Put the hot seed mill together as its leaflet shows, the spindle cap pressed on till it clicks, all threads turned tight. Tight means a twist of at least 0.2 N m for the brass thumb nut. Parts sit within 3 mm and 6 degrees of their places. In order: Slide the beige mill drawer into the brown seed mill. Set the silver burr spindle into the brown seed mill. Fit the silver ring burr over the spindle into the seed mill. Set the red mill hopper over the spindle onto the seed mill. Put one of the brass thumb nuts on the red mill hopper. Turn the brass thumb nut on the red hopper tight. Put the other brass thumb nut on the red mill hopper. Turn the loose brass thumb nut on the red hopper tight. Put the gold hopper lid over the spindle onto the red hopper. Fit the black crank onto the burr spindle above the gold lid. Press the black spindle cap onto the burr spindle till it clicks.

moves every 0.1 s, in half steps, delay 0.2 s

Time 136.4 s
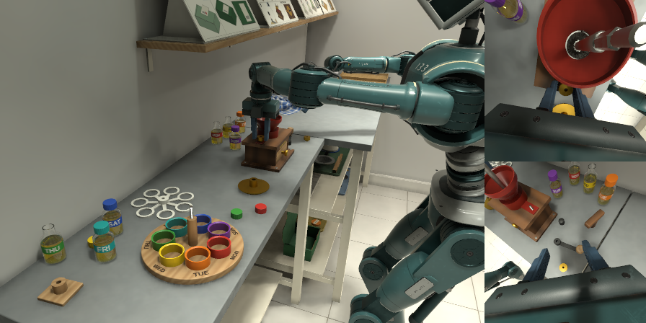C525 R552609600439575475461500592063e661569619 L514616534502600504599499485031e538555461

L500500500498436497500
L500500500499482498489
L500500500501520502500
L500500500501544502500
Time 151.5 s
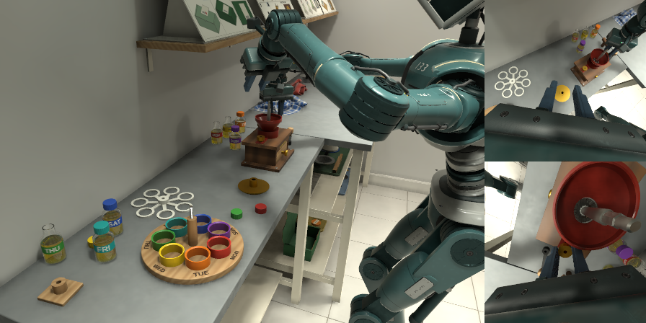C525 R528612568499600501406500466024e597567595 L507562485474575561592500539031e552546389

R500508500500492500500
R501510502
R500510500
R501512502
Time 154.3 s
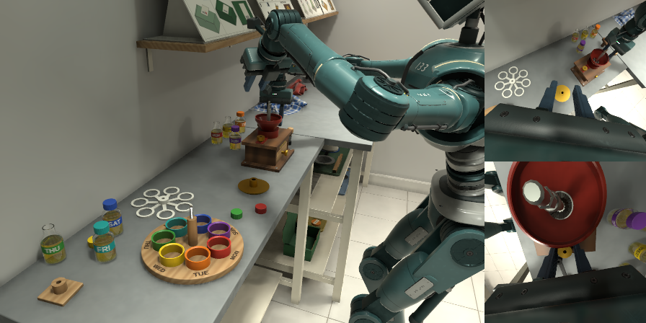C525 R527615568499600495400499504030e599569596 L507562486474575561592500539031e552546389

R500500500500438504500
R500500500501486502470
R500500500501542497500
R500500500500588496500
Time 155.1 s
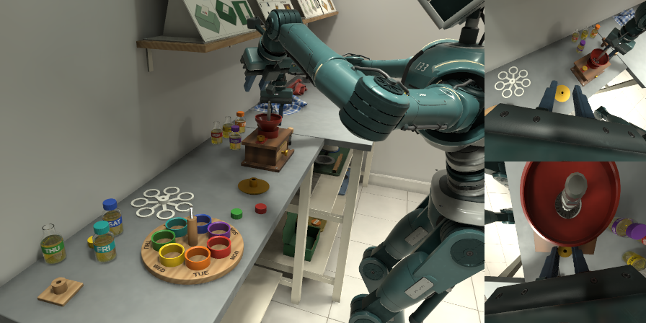C525 R528615569498600495405500530024e599570596 L507562486474575561592500539031e552546389

R499500498499610494500
R497500499499602494500
R497500499498564497500
R497500499497516499510
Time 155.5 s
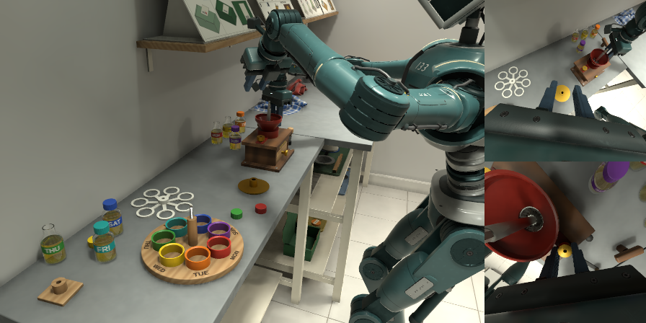C525 R528615568498600496456502590024e599571595 L507562485474575561592500539031e552546389

R497500499498458501506
R497500499499412503500
R497500499497392504500
R497500499498388505500
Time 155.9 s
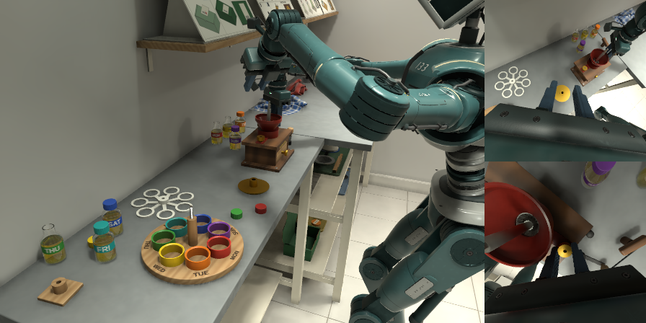C525 R528615568499600496437502577024e599570595 L507562486474575561592500539031e552546388

R497500499498388505500
R500500500500388504500
R500498500501390506500
R500498500501398506500
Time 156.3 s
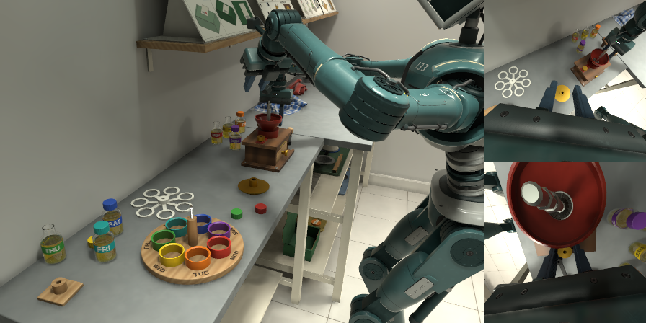C525 R527615568499600495400499504030e598569596 L507562485474575561592500539031e552546388

R501500502501436502500
R500502500500486500470
R500500500499544498500
R500500500498588497500
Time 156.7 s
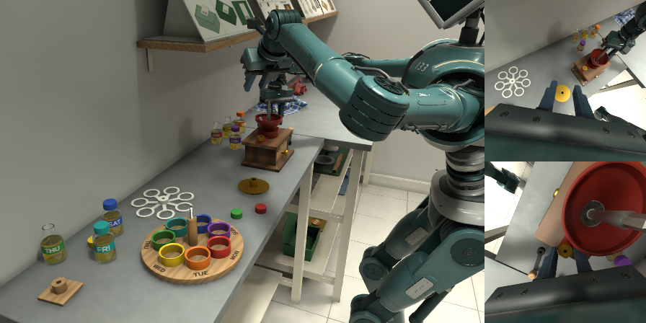C525 R527615568498600496409497458029e599568596 L507562485474575561592500539031e552546388

R500500500500606496500e498512497
R500500500499610494500
R500500500499610494500
R500500500499610494500
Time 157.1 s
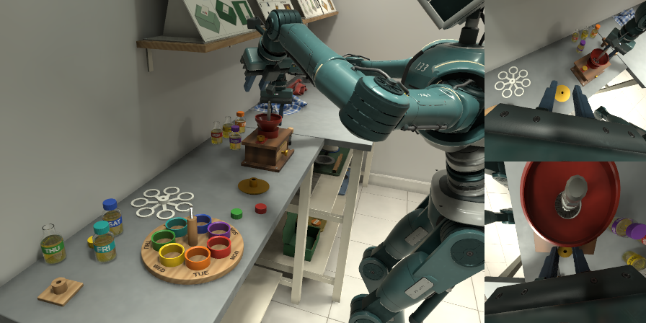C525 R528615568498600495405500530026e599570596 L507562485474575561592500539031e552546389

R498500501499610494500
R498500501497602495500
R498500501498564497500
R498500501499514498510
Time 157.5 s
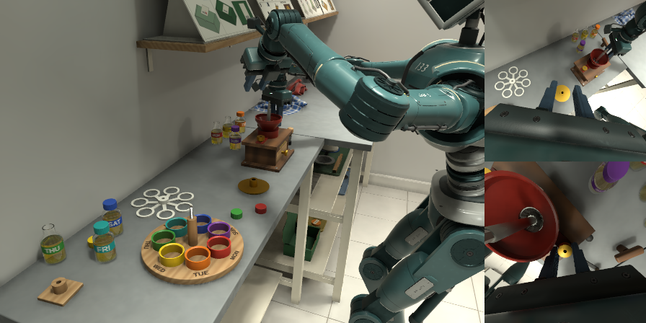C525 R528615568498600496456503590026e599571595 L507562485474575561592500539031e552546389

R498500501498458501504
R498500501499412503500
R500500500500394504500
R500500500500390504500
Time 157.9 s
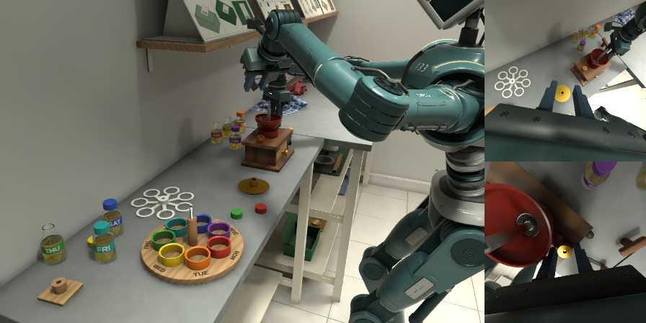C525 R527615569498600496436502577030e599570595 L506562486474575561592500539031e552546389

R500500500500390504500
R500500500500390504500
R500500500502390503500
R500498500502398503500
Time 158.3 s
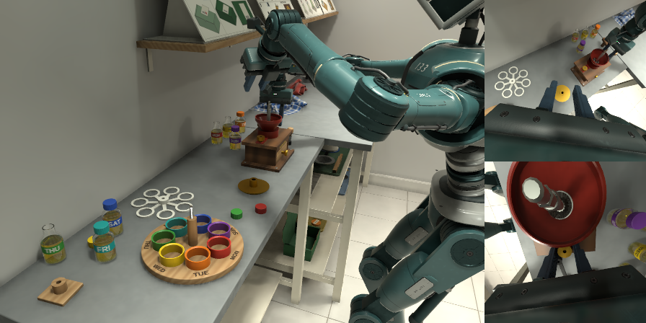C525 R527615568498600495400498504030e599569596 L507562486474575561592500539031e552546389

R499500498499436503500
R500500500498486501470
R501500502499544498500
R500500500500588496500
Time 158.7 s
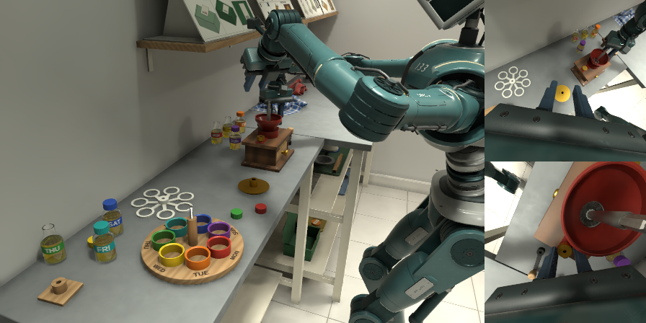C525 R527615568499600495409497458028e599568596 L507562485474575561592500539031e552546389

R500500500500606496500
R500500500500610496500
R499500498499610494500e496514493
R499500498499610494500
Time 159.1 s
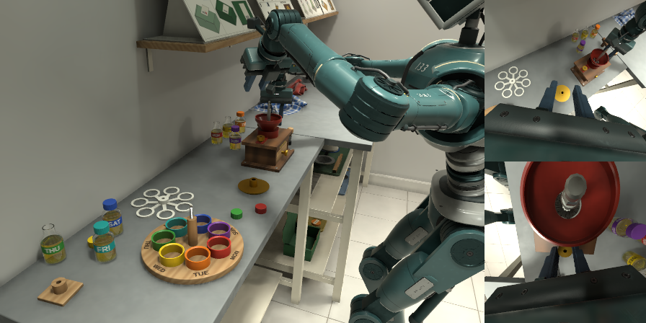C525 R528615569498600495405499530026e599569596 L507562485474575561592500539031e552546389

R497500499499610494500
R497500499497602495500
R498500501498564497500
hold
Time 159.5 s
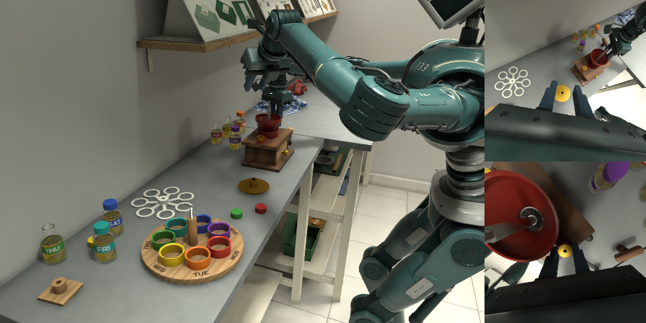C525 R528615568498600496456502590026e599571595 L507562485474575561592500539031e552546389

R498500501497504499500
hold
hold
R500500500500500500500
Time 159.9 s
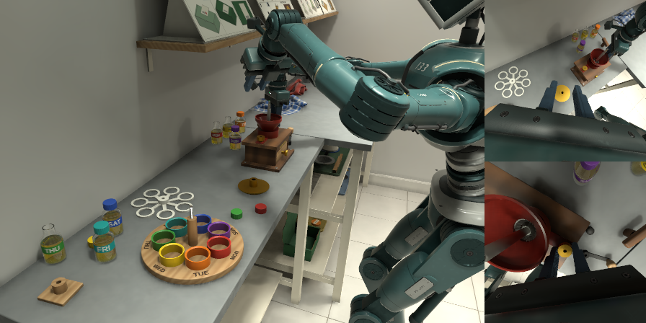C525 R528615568498600497466503594026e599572595 L507562485474575561592500539031e552546388

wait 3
R498500501498452501510
R498500501499406503504
R497500499500390504500
R500500500500390504500
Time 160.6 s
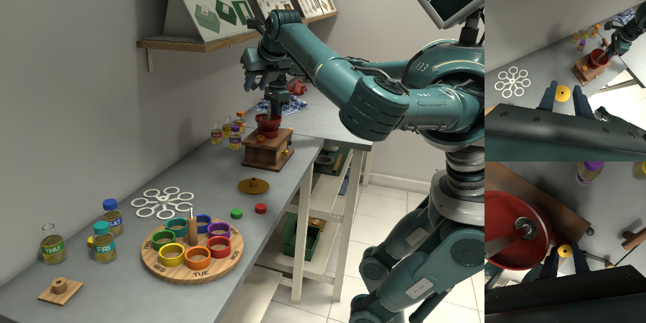C525 R528615568498600496444502583030e599571595 L507562485474575561592500539031e552546389

R500500500500390504500
R500500500500390504500
R500500500500390504500
R500500500500398504500
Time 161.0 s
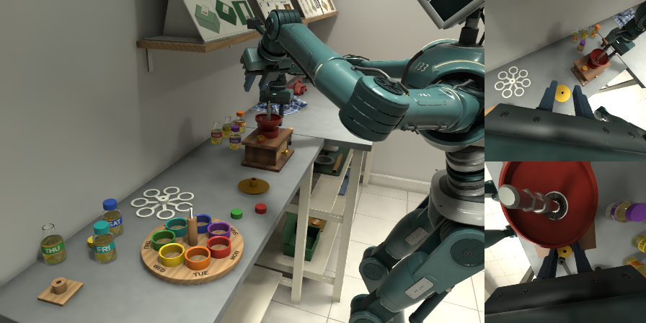C525 R527615568498600496401499514030e599569596 L507562485474575561592500539031e552546389

R500500500499438503500
R500500500500486500470
R500500500501542497500
R500500500500588496500
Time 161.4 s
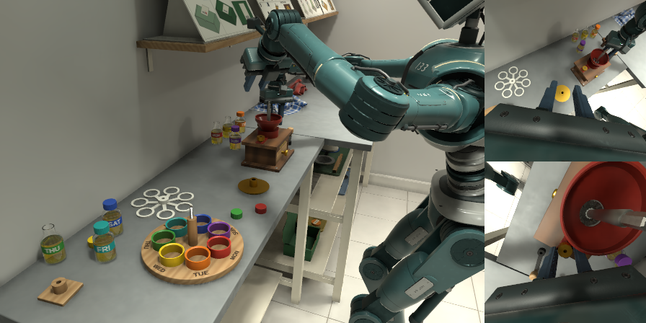C525 R527615569498600495410496457030e599568596 L507562485474575561592500539031e552546389

R500500500500608496500
R499500498500610496500
R499500498500610496500
R499500498497610495500
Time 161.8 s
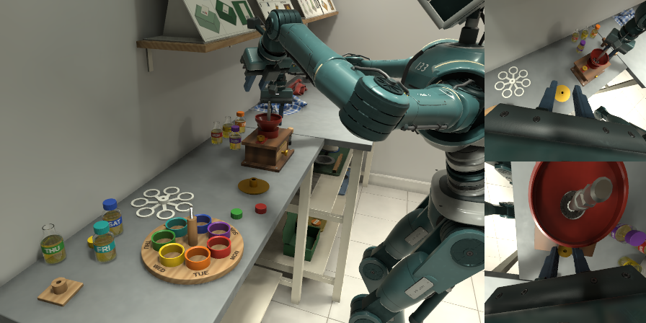C525 R528615569498600496402499520026e599569596 L507562486474575561592500539031e552546389

R499500498497610495500
R497500499497602495500e497510495
R498500501498562497500
R498500501499514498510
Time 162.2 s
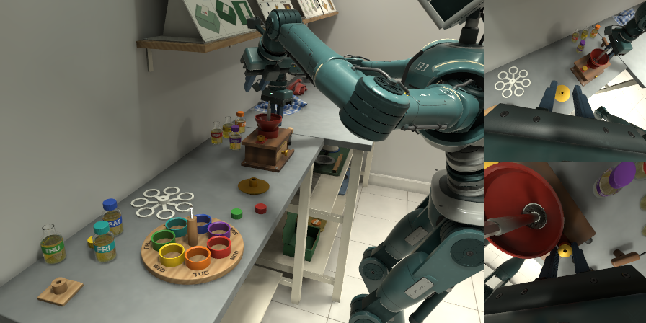C525 R528615568498600496449502586026e599571596 L507562485474575561592500539031e552546389

R498500501498458501504
R498500501499412503500
R500500500500394504500
R500500500500390504500
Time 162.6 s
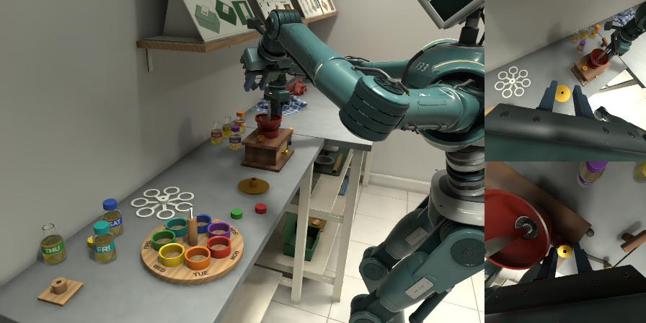C525 R527615568498600496444503583030e599570595 L506562485474575561592500539031e552546388

R500500500500390504500
R500500500502390503500
R500500500502390503500
R499498498500398504500
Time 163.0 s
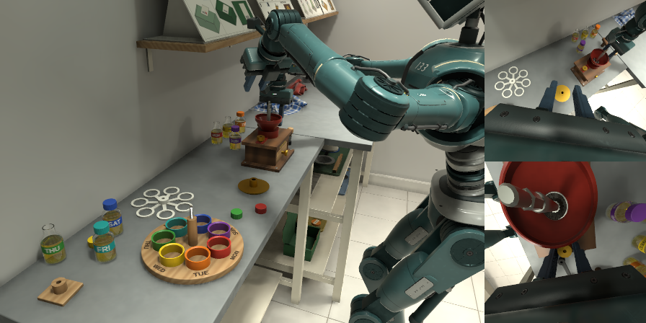C525 R527615569498600495401499514030e599569596 L507562485474575561592500539031e552546388

R500500500499438503500
R500500500500486500470
R500500500499542498500
R500500500500588496500
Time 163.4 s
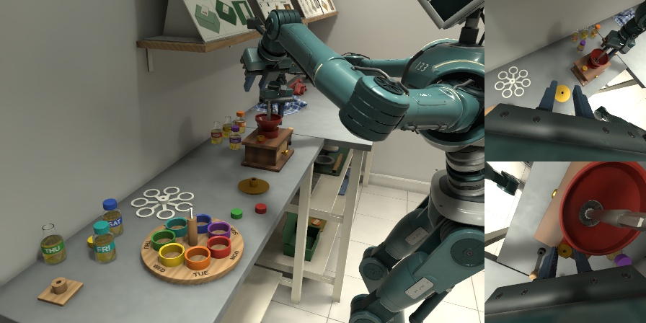C525 R527615568499600495410497457030e599568596 L507562485474575561592500539031e552546388

R500500500500608496500
R500500500500610496500
R500500500500610496500e501514497
R499500498499610494500
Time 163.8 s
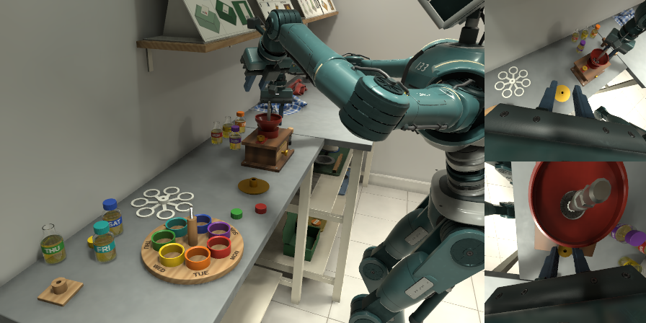C525 R527615569498600496402499520026e599569596 L507562485474575561592500539031e552546389

R497500499497610495500
R498500501497602495500
R498500501498564497500
R498500501499514498510
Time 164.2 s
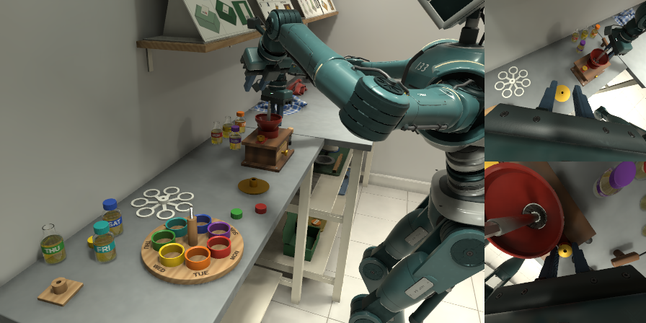C525 R528615568498600496449502586026e599571595 L507562485474575561592500539031e552546389

R498500501498456501504
R500500500499412503500
R500500500500394504500
R500500500500390504500
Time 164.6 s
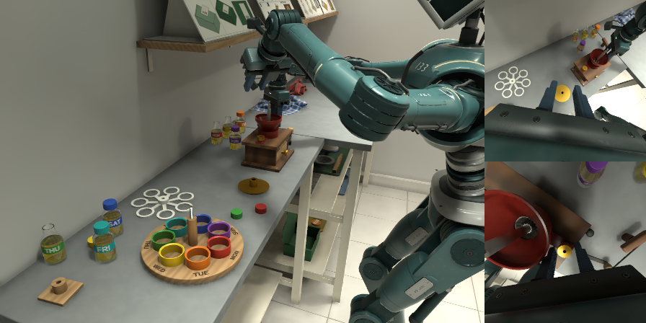C525 R527615568498600495444503583030e599571595 L506562486474575561592500539031e552546389

R500500500502390503500
R500500500502390503500
R500500500500392504500
R500500500500398504500
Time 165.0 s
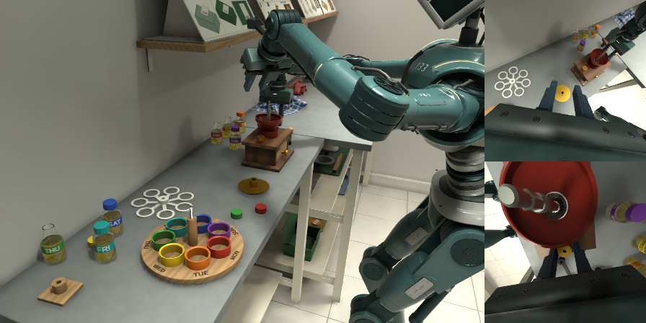C525 R527615568499600496401499514030e598569596 L507562486474575561592500539031e552546389

R500500500500436504500
R500500500500486500470
R500500500499544498500
R499500498500588496500
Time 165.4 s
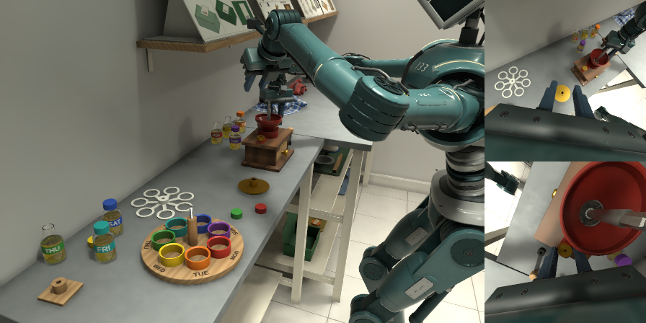C525 R527615569498600495410496457030e599568596 L507562485474575561592500539031e552546389

R499500498500606496500
R499500498498610497500
R499500498498610497500
R499500498499610494500
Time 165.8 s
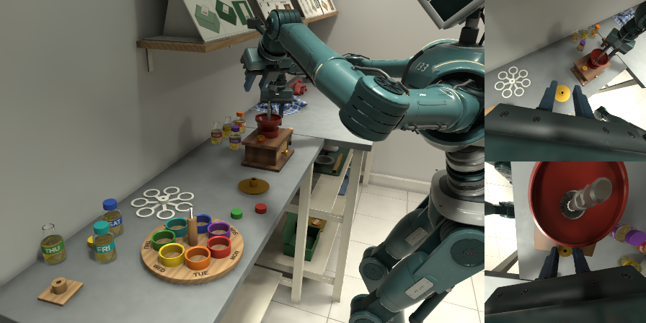C525 R528615569498600496402499520026e599569596 L507562486474575561592500539031e552546389

R499500498499610494500
R497500499497602495500e496514493
R497500499496562497500
R497500499497514499510
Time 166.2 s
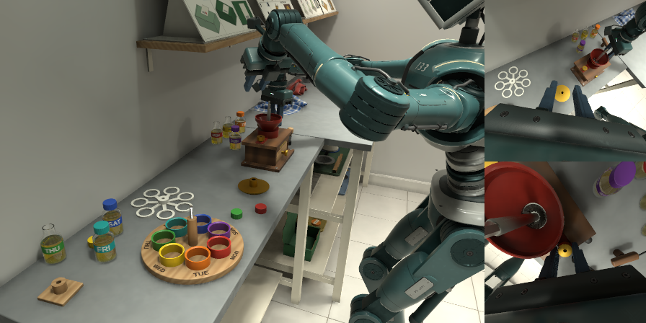C525 R528615568498600497449502586026e599571595 L507562485474575561592500539031e552546389

R497500499498458501504
R498500501499412503500
R500500500500394504500
R500500500500392504500
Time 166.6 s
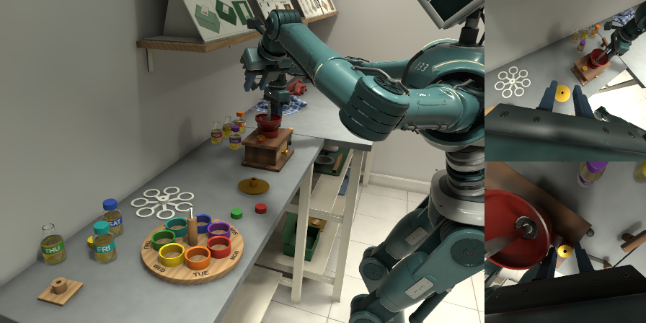C525 R527615568498600496444502583030e598571595 L506562485474575561592500539031e552546388

R500500500500390504500
R500500500500390504500
R500500500500390504500
R500500500500398504500
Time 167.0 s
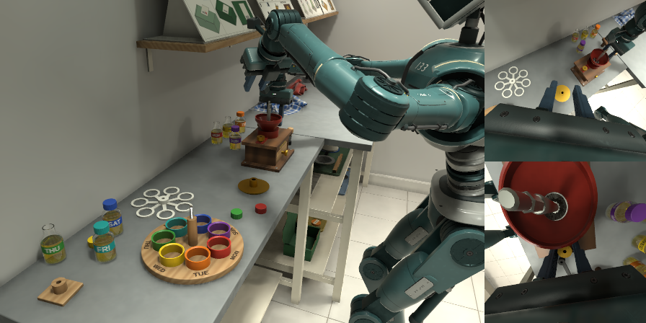C525 R527615568498600496401499515030e599569596 L507562485474575561592500539031e552546388

R500498500501436502500
hold
R500500500
hold
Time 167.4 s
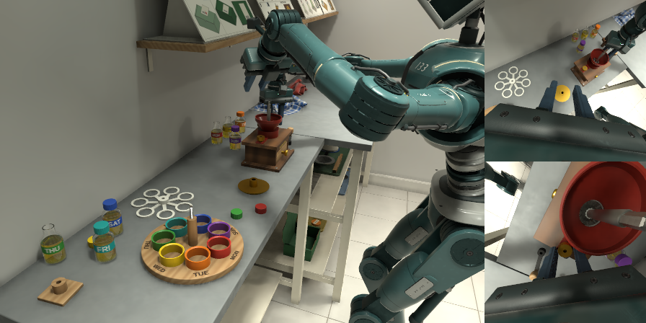C525 R527615568499600496410497456030e598568596 L507562485474575561592500539031e552546389

R500502500500508500470
R500502500499546498500
R500500500498588497500
R500500500500606496500
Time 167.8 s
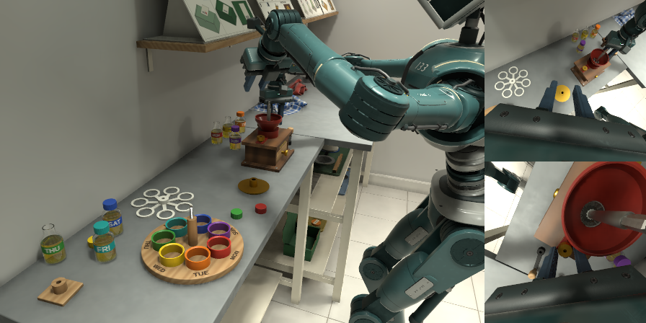C525 R527615568499600496407497463027e599568596 L507562485474575561592500539031e552546389

R500500500500608496500
R500500500500610496500
R500500500499610494500
R500500500499610494500
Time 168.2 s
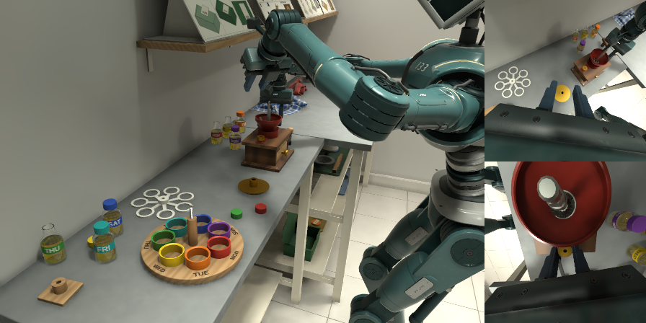C525 R528615568498600496408500540026e599570596 L507562485474575561592500539031e552546389

R498500501497602495500
R498500501498564497500
R498500501498516497510
R498500501498458501504
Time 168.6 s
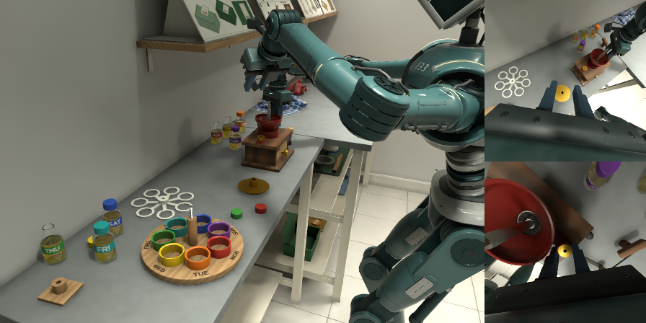C525 R528615568498600496461503592026e599571596 L507562485474575561592500539031e552546388

R500500500499412503500
R500500500500392504500
R500500500500390504500
R500500500500390504500
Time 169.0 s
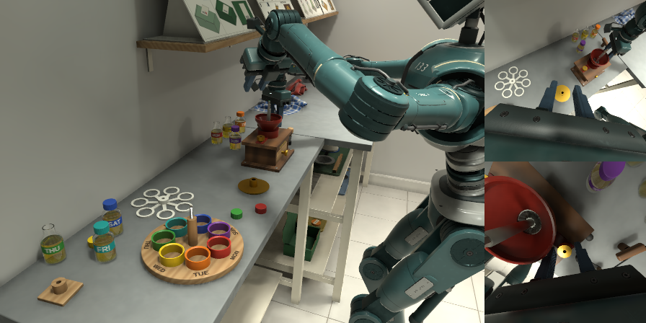C525 R527615569498600496428502570036e599569596 L507562486474575561592500539031e552546389

R500500500500390504500
R500500500500390504500
R500500500500398504500
R500500500502438503500
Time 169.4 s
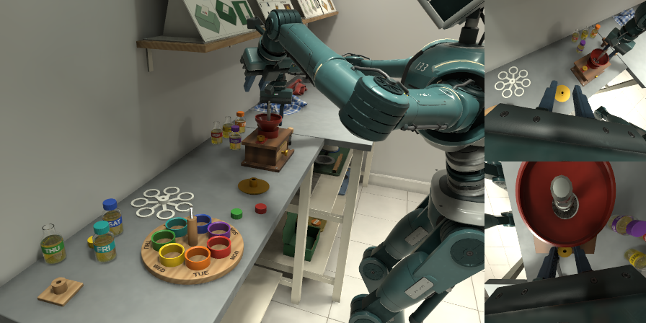C525 R527615568498600495400498493030e599568596 L507562485474575561592500539031e552546389

R500500500501486502470
R500500500499542498500e499508498
R500500500500588496500
R500500500499608494500
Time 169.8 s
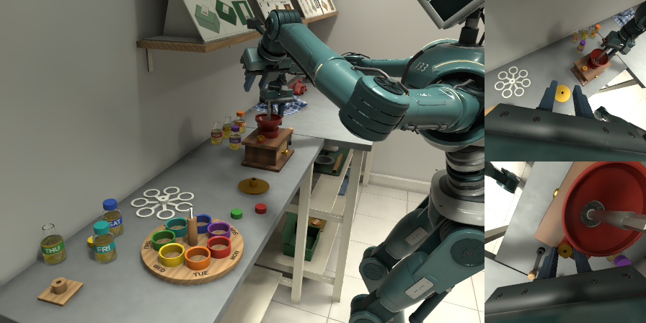C525 R527615568498600495407496462026e599568596 L507562485474575561592500539031e552546389

R500500500499610494500
R500500500500610496500
R500500500500610496500
R500500500497610495500
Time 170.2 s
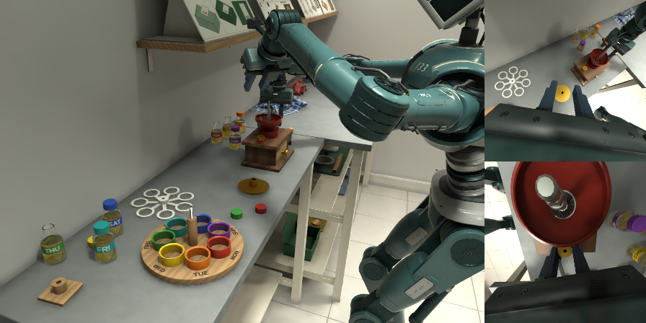C525 R528615568498600496408500540026e599570596 L507562485474575561592500539031e552546389

R498500501497602495500
R498500501497564495500
R498498501498516497510
R498500501498458501504
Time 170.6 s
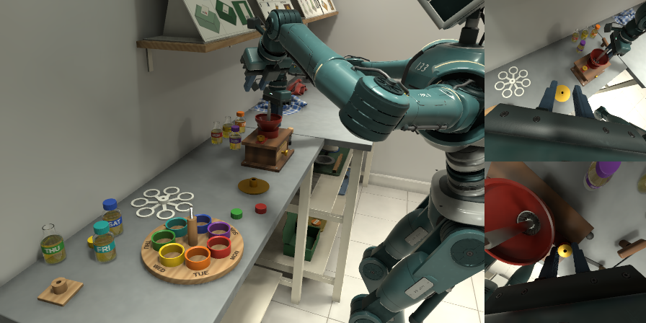C525 R528615568498600496461502592026e599571595 L507562485474575561592500539031e552546389

R500500500497412504500
R500500500500392504500
R500500500500390504500
R499500498500390504500
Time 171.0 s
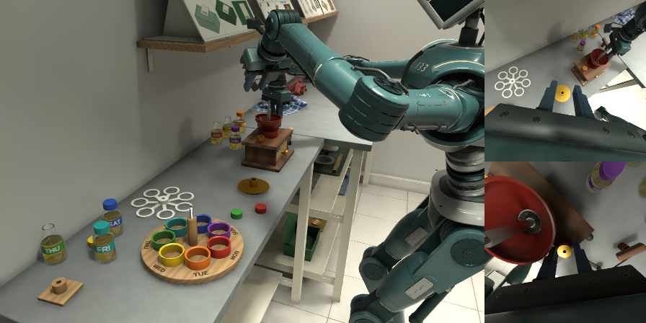C525 R527615569498600495428502570030e599570596 L507562486474575561592500539031e552546389

R500500500500390504500
R500500500500390504500
R500500500500398504500
R500500500502438503500
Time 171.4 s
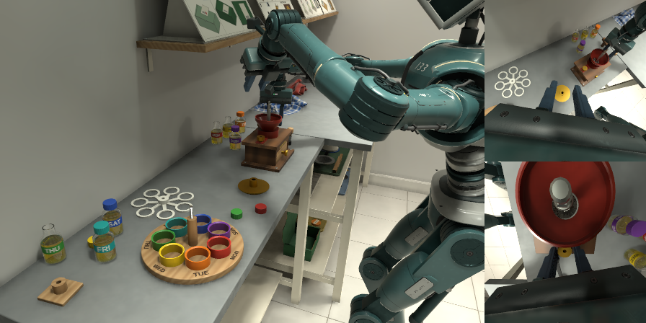C525 R527615568498600495400498493030e599568596 L507562485474575561592500539031e552546389

R500500500501486502470
R500500500499542498500
R500500500498588497500
R500500500499606494500e497512495
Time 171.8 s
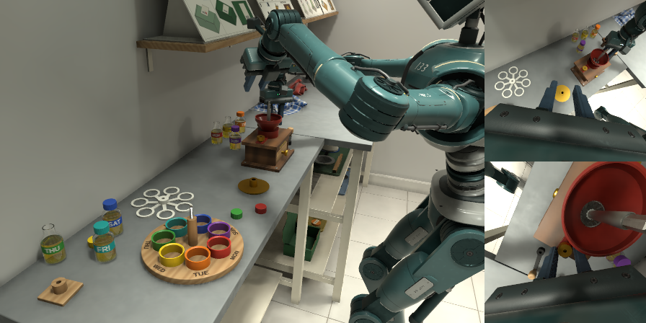C525 R527615568498600496407497462026e599568596 L507562485474575561592500539031e552546389

R500500500499610494500
R500500500500610496500
R500500500499610494500
R500500500497610495500
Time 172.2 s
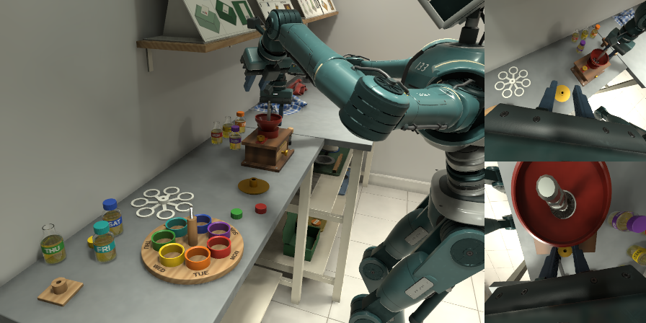C525 R528615568498600496408500540026e599570596 L507562486474575561592500539031e552546389

R498500501497602495500
R498500501498564497500
R498500501499516498510
R498500501498458501505
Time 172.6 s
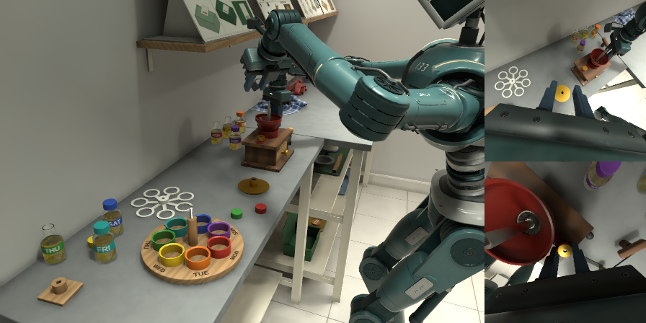C525 R528615568498600496461503592026e599571595 L507562485474575561592500539031e552546388

R498500501499412503500
R500500500500392504500
R500500500500390504500
R500500500500390504500
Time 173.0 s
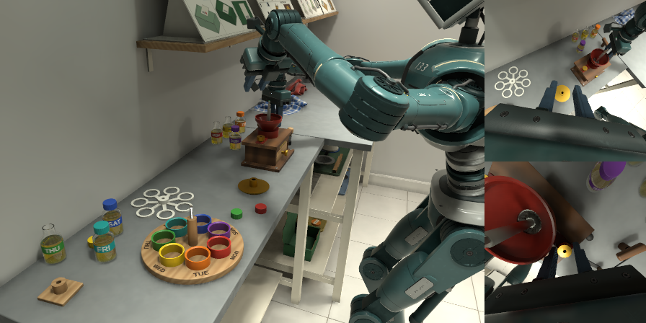C525 R527615568499600496428502570031e599570595 L506562486474575561592500539031e552546388

R500500500500390504500
R500500500500390504500
R500500500500398504500
R500500500500438504500
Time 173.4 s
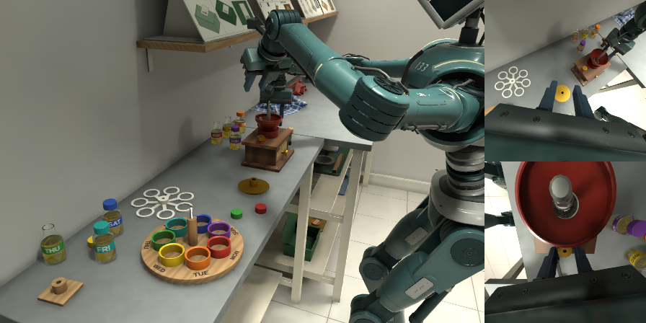C525 R527615568499600496400498493031e599568596 L507562485474575561592500539031e552546388

R500500500500486500469
R500500500499542498500
R501500497500588496500
R499500498500608496500
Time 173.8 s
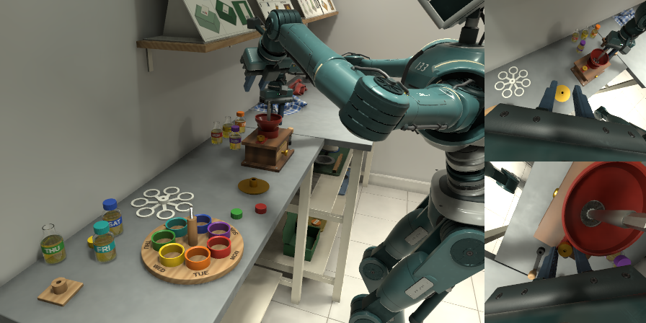C525 R527615569499600495407497462026e599568596 L507562486474575561592500539031e552546388

R499500498500610496500
R500500500498610497500
R500500500497608495500e498512497
R500500500497610495500
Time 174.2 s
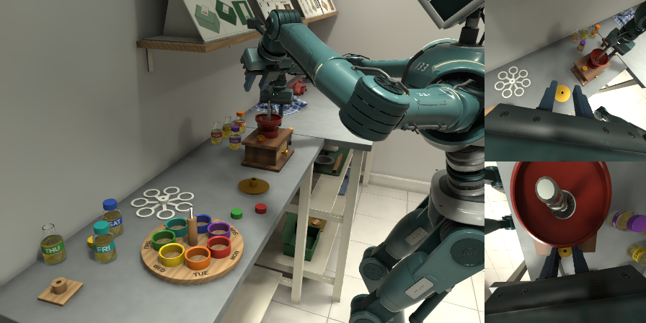C525 R528615568498600496408500540024e599569596 L507562486474575561592500539031e552546389

R498500501497602495500
R498498501497564495500
hold
R498498501497504499500
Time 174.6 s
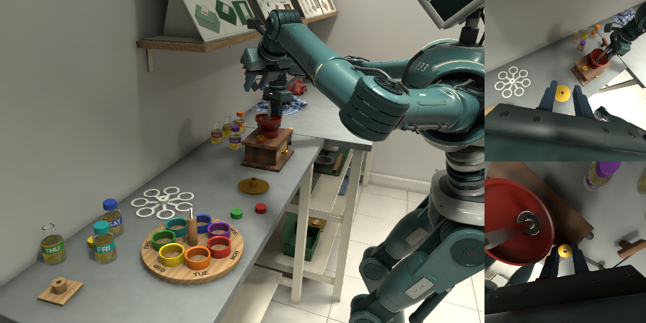C525 R528615568498600496461503592024e599571595 L507562485474575561592500539031e552546388

hold
hold
R498498501498452501510
R498498501499406503506
